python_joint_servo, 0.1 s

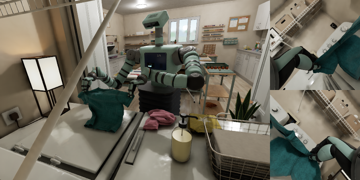R joints 22 23 7 112 54 -68 13, 561 -256 188, 58 19 -79, 76 23 61, 0, tips 13 31 106, 18 41 105, 7 41 106. L joints 64 37 -70 124 38 -124 130, 486 51 186, 61 4 -79, -79 -1 -61, 0, tips 13 -33 106, 19 -42 105, 3 -40 106. Torso joints 342. Base. Camera 1013 470 470, -76 -55 -35, -57 82 -6
right.servo_j([0.387, 0.402, 0.128, 1.955, 0.949, -1.182, 0.218])
right.gripper.move(0.000)
right.move_thumb(0.013, 0.031, 0.106)
right.move_index(0.018, 0.041, 0.105)
right.move_middle(0.007, 0.041, 0.106)
left.servo_j([1.117, 0.638, -1.227, 2.159, 0.659, -2.161, 2.262])
left.gripper.move(0.000)
left.move_thumb(0.013, -0.033, 0.106)
left.move_index(0.019, -0.042, 0.105)
left.move_middle(0.003, -0.040, 0.106)
torso.move(0.342)
base.move(0.000, 0.000, 0.000)

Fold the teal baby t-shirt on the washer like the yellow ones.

right.servo_j([0.487, 0.421, 0.125, 1.919, 0.959, -1.256, 0.278])
right.move_thumb(0.016, 0.058, 0.094)
right.move_index(0.015, 0.024, 0.098)
right.move_middle(0.004, 0.032, 0.101)
left.servo_j([1.178, 0.677, -1.168, 2.144, 0.737, -2.111, 2.209])
left.move_thumb(0.016, -0.061, 0.093)
left.move_index(0.015, -0.025, 0.098)
left.move_middle(0.004, -0.030, 0.101)
